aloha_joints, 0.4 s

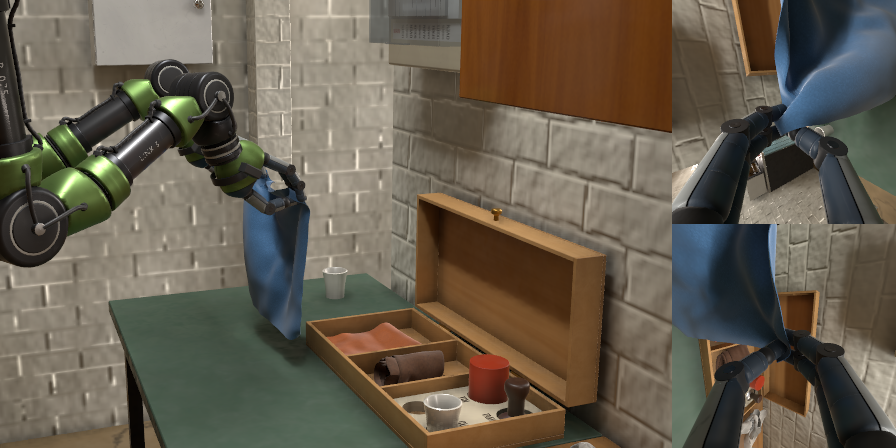R joints -29 -3 122 -5 -98 12, 534 -14 306, 85 23 -47, 46 12 88, 0, tips 0 -5 145, 12 2 148, -12 0 147. L joints 4 -8 129 5 -101 -24, 535 202 308, 83 -26 -50, -45 23 -86, 0, tips 0 -1 144, 12 -4 148, -12 -2 146. Torso joints 772. Base. Camera 93 -1365 586, 35 91 -23, 93 -36 0
[0.078, -0.133, 2.244, 0.082, -1.760, -0.411, 0.00, 0.000, -0.001, 0.144, 0.012, -0.004, 0.148, -0.012, -0.002, 0.146, -0.504, -0.045, 2.136, -0.086, -1.719, 0.208, 0.00, 0.000, -0.005, 0.145, 0.012, 0.002, 0.148, -0.012, 0.000, 0.147, 0.772, 0.000, 0.000, 0.000]

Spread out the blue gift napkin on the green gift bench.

[0.052, -0.092, 2.232, -0.048, -1.769, -0.724, 0.00, 0.000, -0.020, 0.131, 0.012, 0.018, 0.136, -0.012, 0.015, 0.137, -0.497, -0.047, 2.131, -0.084, -1.712, 0.202, 0.00, 0.000, 0.019, 0.131, 0.012, -0.018, 0.135, -0.012, -0.019, 0.136, 0.772, 0.000, 0.000, 0.000]
